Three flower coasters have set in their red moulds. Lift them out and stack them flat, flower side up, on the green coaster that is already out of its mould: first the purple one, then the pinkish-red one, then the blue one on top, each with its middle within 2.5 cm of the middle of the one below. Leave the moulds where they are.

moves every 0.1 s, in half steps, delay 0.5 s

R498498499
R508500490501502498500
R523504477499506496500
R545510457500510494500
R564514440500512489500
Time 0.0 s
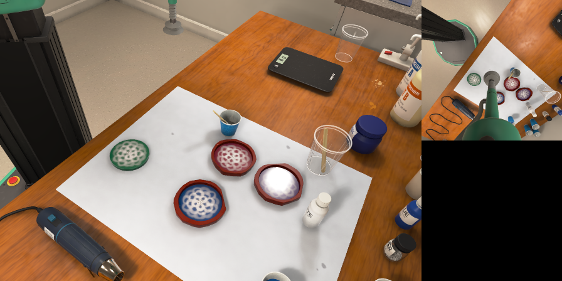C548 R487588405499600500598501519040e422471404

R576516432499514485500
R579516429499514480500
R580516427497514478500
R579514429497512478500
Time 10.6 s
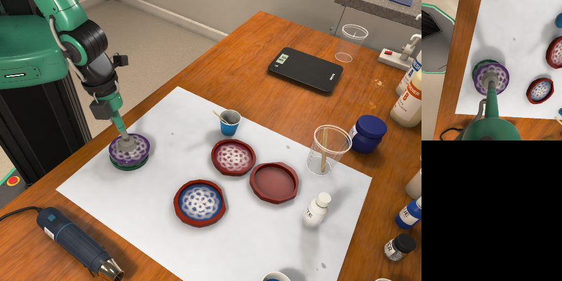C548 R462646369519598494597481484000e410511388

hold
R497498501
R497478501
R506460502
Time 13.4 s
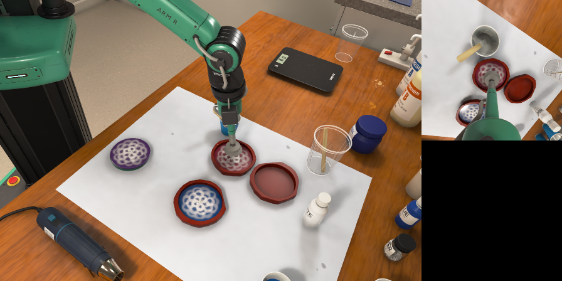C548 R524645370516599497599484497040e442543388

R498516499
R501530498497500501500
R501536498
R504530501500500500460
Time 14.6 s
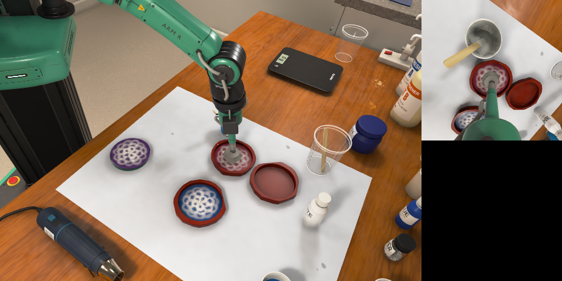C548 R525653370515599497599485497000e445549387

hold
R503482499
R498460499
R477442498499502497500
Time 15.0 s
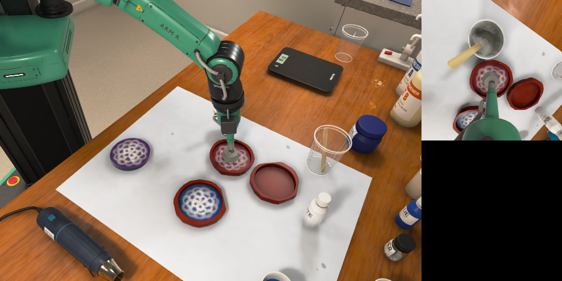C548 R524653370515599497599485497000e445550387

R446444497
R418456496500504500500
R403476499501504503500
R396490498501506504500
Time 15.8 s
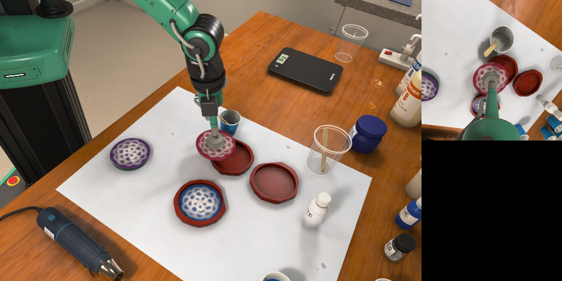C548 R511640370515599496599485495000e437533388

R401510498501508503500
R416514497499506502500
R435516498499506502500
R462514499
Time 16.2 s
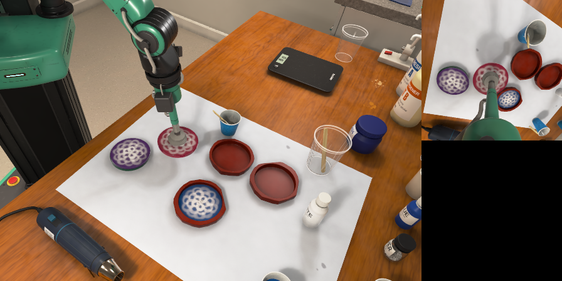C548 R488639370513599496599487491000e424519388

R484506498
hold
hold
R501500498499500497500
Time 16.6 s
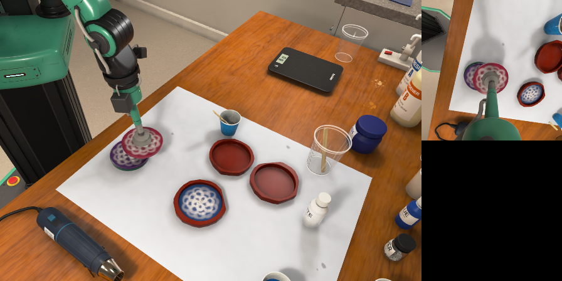C548 R469641370511599496598488486000e414512389

hold
hold
hold
hold
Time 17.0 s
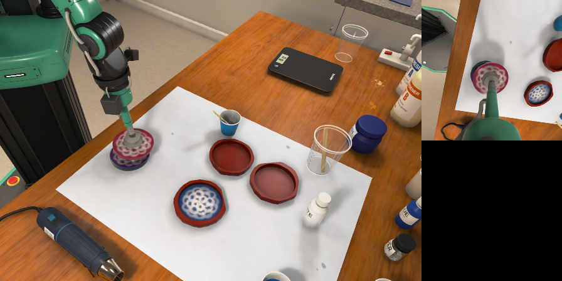C548 R465643370510599496598489484000e412511389

R503502497
hold
R501502496
hold
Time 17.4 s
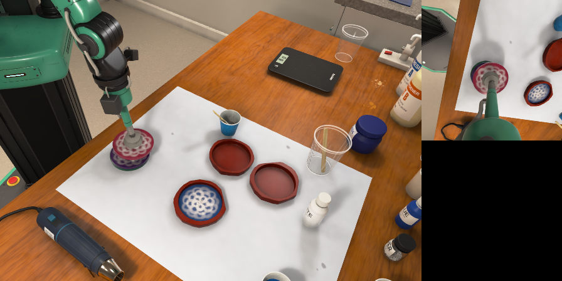C548 R465643370511599495598488484000e412511389

R501500498
hold
R495508496499502496500
R484524492498504493500
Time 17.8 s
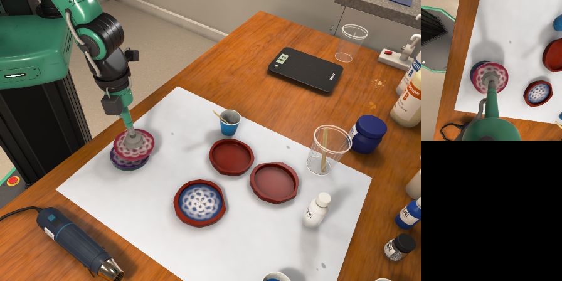C548 R465643370511599495598488484000e412511389

R479532492498504493500
R489530494
R497522497501500498530
hold
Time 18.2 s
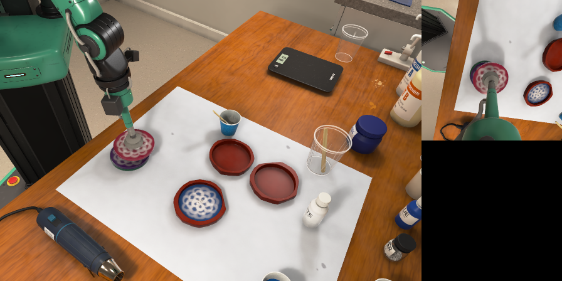C548 R465643370511599495598488484000e413512389

hold
hold
R496490499
R496468499
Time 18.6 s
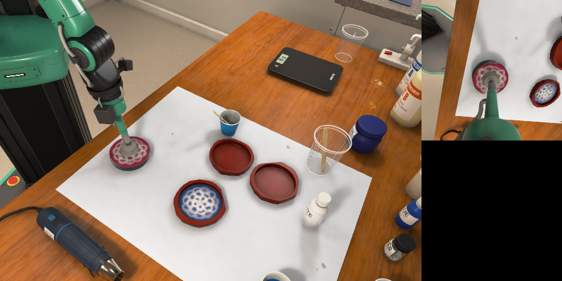C548 R462649369514599494597485482000e413513387

R516454485500502500500
R552452463501504503500
R576464445502506505500
R587480438502506505500
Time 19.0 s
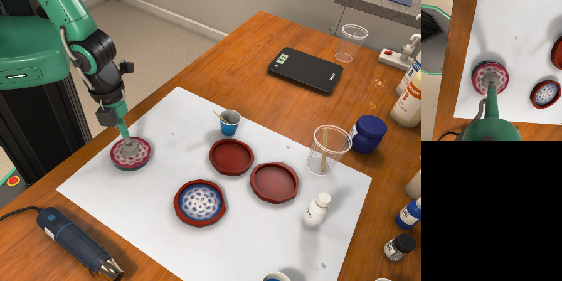C548 R463650369514599495597485482040e414514387

R588490434501506503500
R590496435501506503500
R588502434501506503500
R588508434501506503500
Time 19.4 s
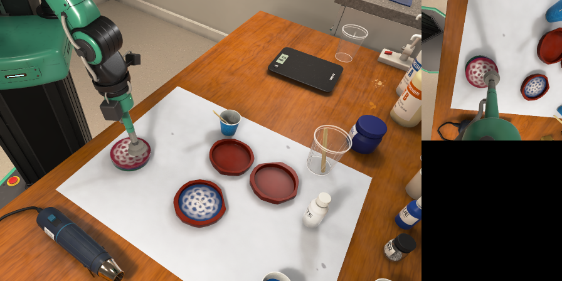C548 R470641364513599495597486480040e412511387

R578516443
R560526458498502499500
R535526474
R514516490
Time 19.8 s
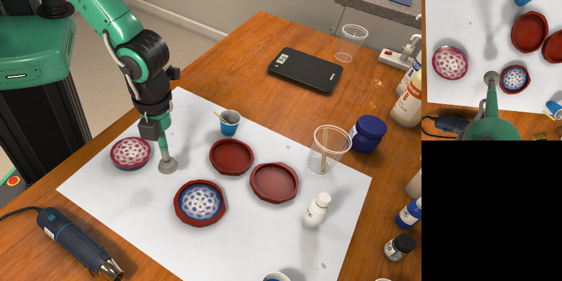C548 R489639350509600497596490476040e423521380

R503506499
hold
R497500501500500500500
hold
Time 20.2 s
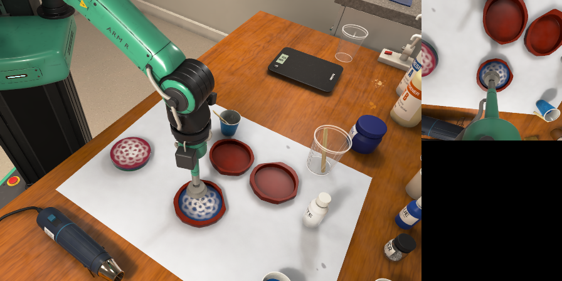C548 R504644339507600497596492473040e434537373

hold
R499514502
R500528500
R500534500
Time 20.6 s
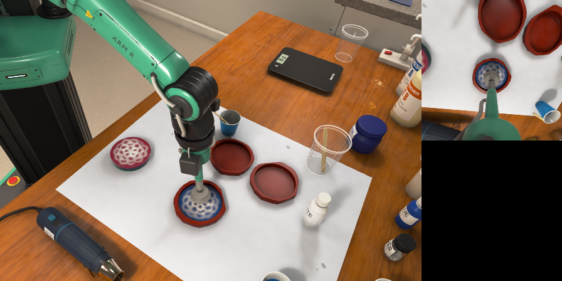C548 R505646338508600496596491473040e435541372

R501526498501502498460
R499518502
R497512501500500500500
hold
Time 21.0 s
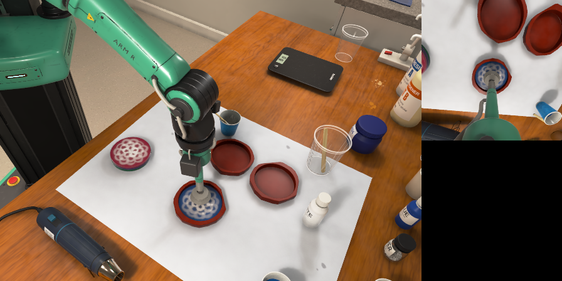C548 R505648338507600497596492473040e436542372

hold
hold
hold
hold
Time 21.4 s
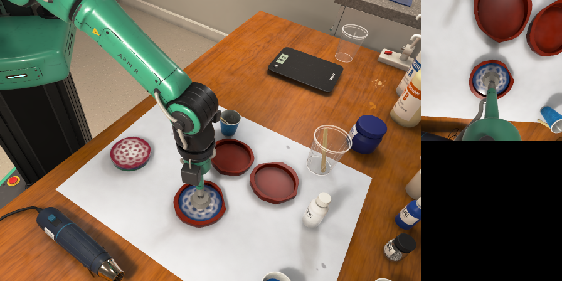C548 R506653338508600497596491472000e437546371

hold
R501482498
R497458501
R479434516
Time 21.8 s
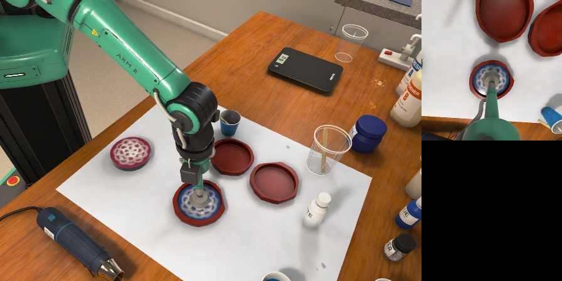C548 R505653338508600497596492472000e438547371

R454430532500498500500
R432446547500496500500
R415470558501496503500
R409488563501496503500
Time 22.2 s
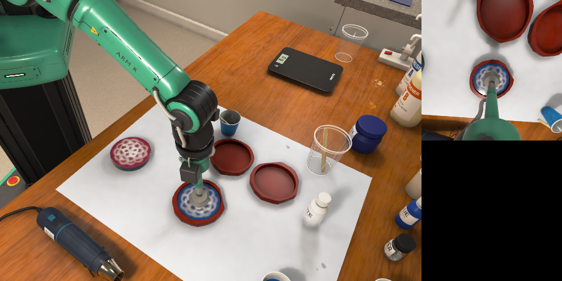C548 R505651338508600497596492472000e437546371

R411496563501494503500
R411504563501494503500
R413510562501494503500
R426518552501494503500
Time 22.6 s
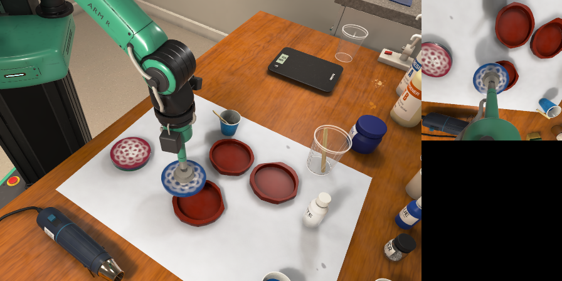C548 R494639346508600496596491474000e430530376

R443520539502496501500
R466516522502498501500
R486508510
hold
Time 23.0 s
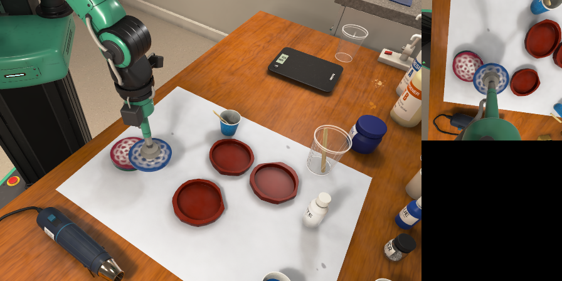C548 R475638360507600497597492478000e418516383

R500502500
hold
hold
R496516499501498498500
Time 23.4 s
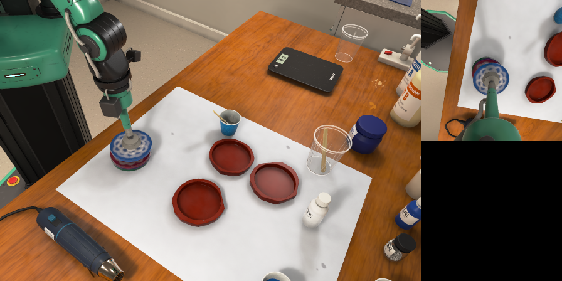C548 R464641368506600498598493481000e412512387

R491532501
R493534502500498500500
R498524499498498499530
R501514498
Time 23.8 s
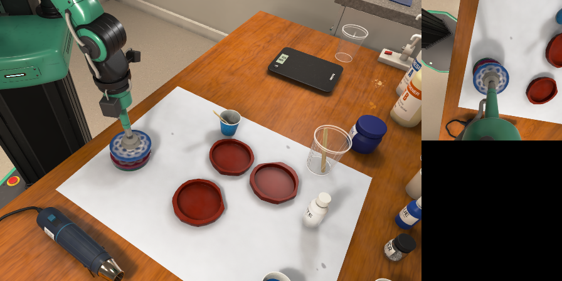C548 R464642368506600498598494481000e412512387

hold
hold
R497500501
R496482501
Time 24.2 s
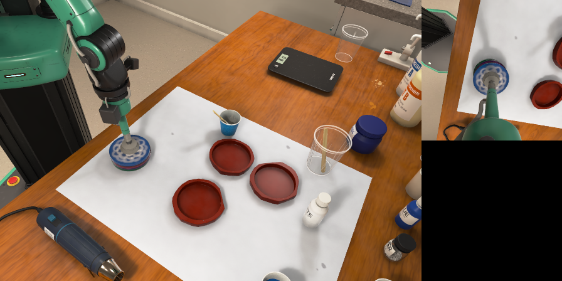C548 R463647369506600498598493482000e415514386

R494464500
R491442501
R488422504
R480416508
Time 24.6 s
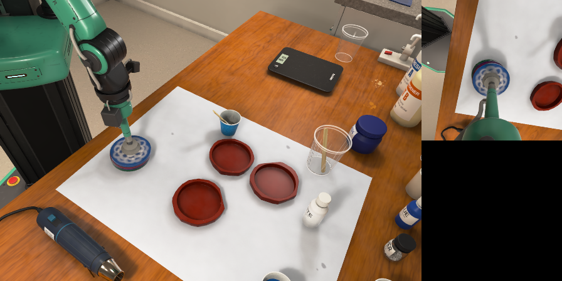C548 R463648368506600498598493483040e415515386

R473424509
R476442508
R481462506
R490482503
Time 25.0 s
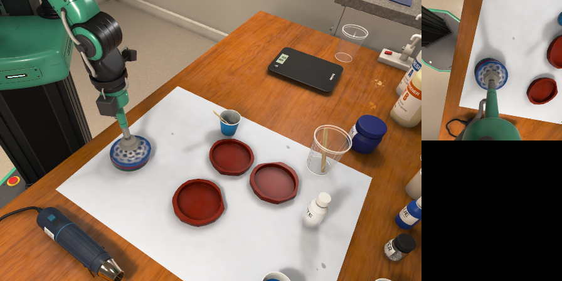C548 R462639369507600497598493483040e411511388

hold
hold
hold
hold
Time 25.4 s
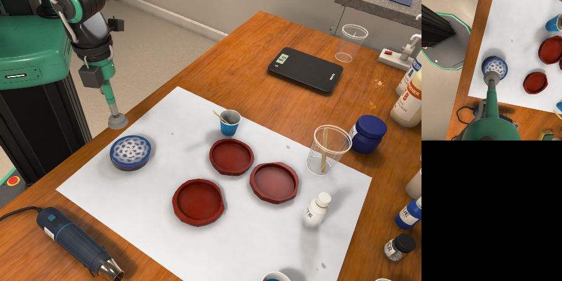C548 R457625370507600497598493482040e398503393

R496498501
hold
hold
hold
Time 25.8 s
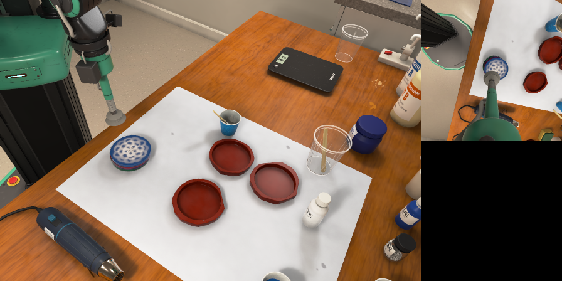C548 R457624371507600497598493482040e396502393

hold
hold
hold
hold
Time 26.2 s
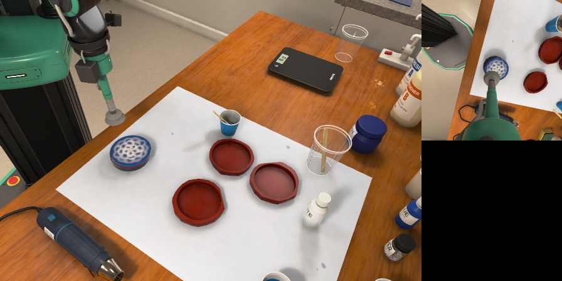C548 R457623371507600497598493482040e396502394

hold
hold
hold
hold
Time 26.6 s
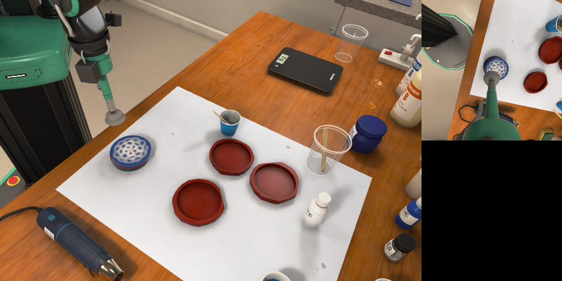C548 R457623371506600497598493482040e396502394

hold
hold
hold
hold
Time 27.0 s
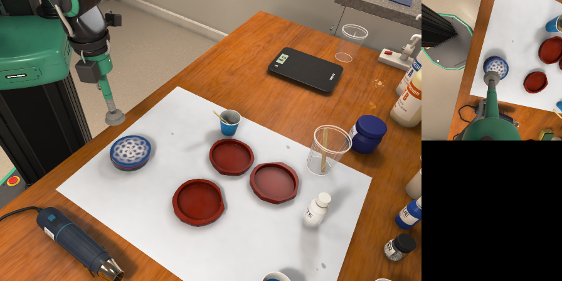C548 R457623371506600497598493482040e396502394

hold
hold
hold
hold
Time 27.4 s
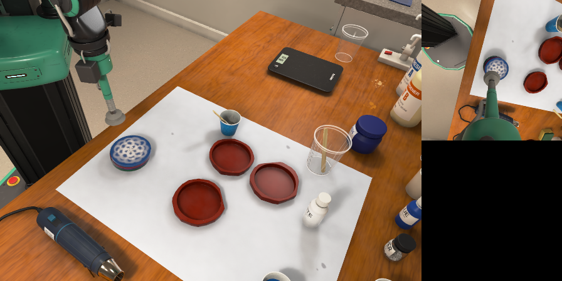C548 R457623371506600497598493482040e396502394

done
